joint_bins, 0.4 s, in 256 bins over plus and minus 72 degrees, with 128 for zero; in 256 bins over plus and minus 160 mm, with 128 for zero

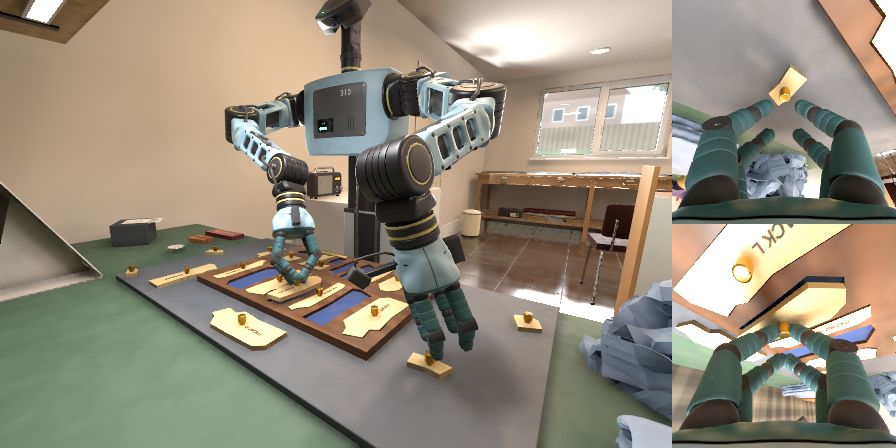R joints 76 -8 -111 67 67 -43 -57, 476 182 65, 28 38 -88, -82 58 -1, 7, tips 18 -11 130, 19 12 131, -19 6 128, -19 -6 128. L joints 64 48 -80 54 -112 86 -131, 504 472 63, -21 25 -95, -77 -64 0, 21, tips 19 19 131, 19 -19 131, -19 -18 131, -19 18 131. Torso joints 765. Base. Camera 866 580 281, -77 -60 -20, -62 79 0

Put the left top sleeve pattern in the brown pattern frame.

127 130 129 128 130 130 125 0 128 128 128 128 128 128 128 128 128 128 128 128 126 125 128 124 128 125 128 49 128 128 128 128 128 128 128 128 128 128 128 128 128 128 128 128
